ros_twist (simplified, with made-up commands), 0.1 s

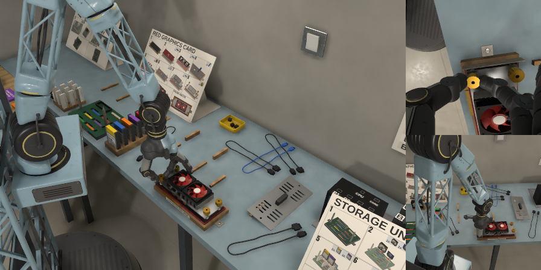R 417 -69 67, 1 1 -100, 96 27 1, 14, tips 0 -20 175, 30 106 172, 0 17 177, -30 95 176. Base. Camera 275 -1038 983, 23 76 -61, 96 -28 0

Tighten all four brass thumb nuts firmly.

twist: {linear: {x: 0.000, y: 0.000, z: 0.000}, angular: {x: 0.00, y: 0.00, z: 0.00}}
gripper: {position: 0.000}
thumb: {thumb_x: 0.000, thumb_y: -0.027, thumb_z: 0.019}
index: {index_x: 0.000, index_y: 0.000, index_z: 0.000}
middle: {middle_x: 0.000, middle_y: 0.038, middle_z: 0.029}
ring: {ring_x: 0.000, ring_y: 0.000, ring_z: 0.000}
cmd_vel: {linear: {x: 0.000, y: 0.000}, angular: {z: 0.00}}
